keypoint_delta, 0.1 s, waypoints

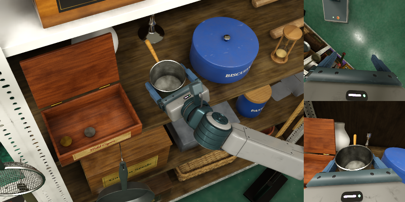R 74 782 560, -48 22 85, 85 -14 51, 93. L -96 624 -409, 0 100 0, -35 0 -94, 110. Camera 905, 4 85 53, 100 -5 0

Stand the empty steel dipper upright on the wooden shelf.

R507529538511494512500510495 L500500499
